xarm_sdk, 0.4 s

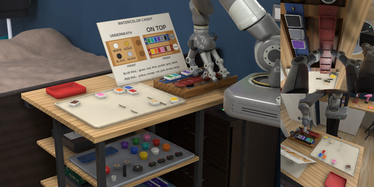R 450 -233 76, 0 0 -100, -97 26 0, 23, tips 0 -24 176, 30 110 167, 0 22 178, -30 111 168. Camera -444 1458 639, 55 -77 -33, -82 -58 -1
arm.set_servo_cartesian([449.8, -232.6, 76.0, 180.0, -0.1, -104.9])
arm.set_gripper_position(127)
arm.move_thumb(0.0, -24.4, 176.2)
arm.move_index(30.3, 110.3, 167.2)
arm.move_middle(0.0, 21.6, 178.4)
arm.move_ring(-30.3, 111.2, 168.0)

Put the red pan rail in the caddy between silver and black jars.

arm.set_servo_cartesian([449.9, -233.0, 69.6, 180.0, -0.1, -104.9])
arm.set_gripper_position(42)
arm.move_thumb(0.0, -20.9, 175.1)
arm.move_index(30.3, 111.2, 166.7)
arm.move_middle(0.0, 15.4, 176.1)
arm.move_ring(-30.3, 117.3, 163.0)
